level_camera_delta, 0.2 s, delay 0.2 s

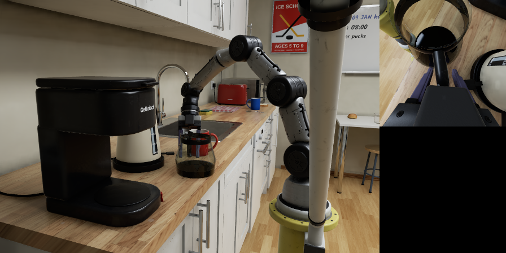R -1 297 999, -2 89 -45, -100 0 3, 48. Camera 339, 0 19 98, 100 0 0

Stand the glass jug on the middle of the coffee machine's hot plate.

R500499500500500500462
